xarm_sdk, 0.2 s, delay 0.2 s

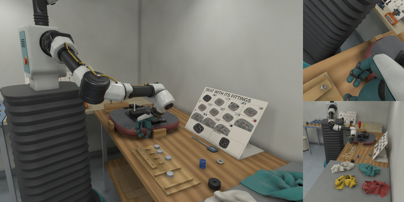R 286 -457 59, 0 1 -100, -21 98 1, 20, tips 15 29 125, 24 64 125, 6 64 125, -10 40 66, -21 39 59. Base. Camera -282 -1133 473, 65 72 -26, 74 -67 2
arm.set_servo_cartesian([286.0, -456.9, 58.6, 179.4, -0.1, -168.1])
arm.set_gripper_position(175)
arm.move_thumb(15.1, 29.4, 124.6)
arm.move_index(24.1, 64.3, 125.4)
arm.move_middle(5.9, 64.1, 125.2)
arm.move_ring(-9.9, 39.9, 65.8)
arm.move_little(-21.3, 39.3, 59.3)
base.move(0.0, 0.0, 0.0)

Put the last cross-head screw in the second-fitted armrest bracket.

arm.set_servo_cartesian([261.9, -471.5, 51.5, 180.1, 0.1, -165.1])
arm.set_gripper_position(173)
arm.move_thumb(15.2, 29.6, 124.6)
arm.move_index(24.1, 64.2, 125.4)
arm.move_middle(5.9, 64.1, 125.3)
arm.move_ring(-10.0, 40.1, 65.2)
arm.move_little(-21.1, 39.3, 59.2)
base.move(0.1, 0.0, 0.0)
